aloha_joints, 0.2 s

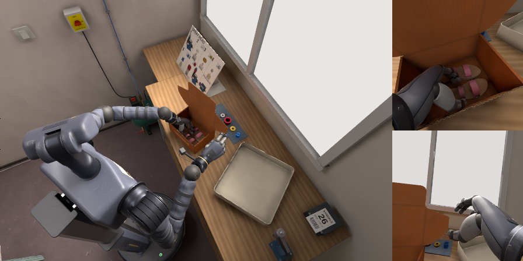R joints -8 8 -7 132 -21 -36 55, 529 -200 251, 82 24 -52, 57 -45 68, 52, tips 15 13 124, 24 79 125, 6 81 125, -10 40 66, -22 39 60. L joints 47 27 -68 86 51 -52 54, 547 15 38, -27 -41 -87, -96 18 21, 48, tips 14 -15 124, 24 -76 125, 6 -79 125, -10 -40 59, -22 -41 53. Torso joints 801. Base. Camera 61 -441 1223, 39 31 -86, 60 -80 -2
[0.823, 0.476, -1.180, 1.498, 0.898, -0.914, 0.939, 0.50, 0.014, -0.015, 0.124, 0.024, -0.076, 0.125, 0.006, -0.079, 0.125, -0.010, -0.040, 0.059, -0.022, -0.041, 0.053, -0.146, 0.140, -0.115, 2.302, -0.359, -0.632, 0.952, 0.54, 0.015, 0.013, 0.124, 0.024, 0.079, 0.125, 0.006, 0.081, 0.125, -0.010, 0.040, 0.066, -0.022, 0.039, 0.060, 0.801, 0.000, 0.000, 0.000]

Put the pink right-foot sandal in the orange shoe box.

[0.875, 0.495, -1.158, 1.548, 0.939, -0.983, 0.951, 0.51, 0.014, -0.013, 0.124, 0.024, -0.077, 0.125, 0.007, -0.079, 0.125, -0.010, -0.041, 0.062, -0.021, -0.039, 0.058, -0.059, 0.260, -0.110, 2.278, -0.166, -0.773, 0.977, 0.45, 0.015, 0.020, 0.123, 0.024, 0.075, 0.124, 0.006, 0.077, 0.124, -0.010, 0.040, 0.065, -0.021, 0.039, 0.059, 0.801, 0.000, 0.000, 0.000]
